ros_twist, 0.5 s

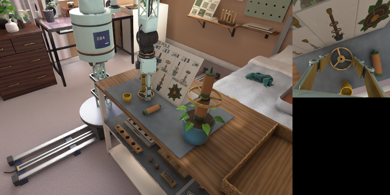R 649 -1 37, 0 0 -100, 90 -44 0, 98. Camera 1377 -596 698, -62 51 -60, 62 78 2

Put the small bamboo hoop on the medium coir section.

twist: {linear: {x: 0.063, y: -0.003, z: 0.181}, angular: {x: 0.00, y: 0.00, z: 0.23}}
gripper: {position: 0.090}
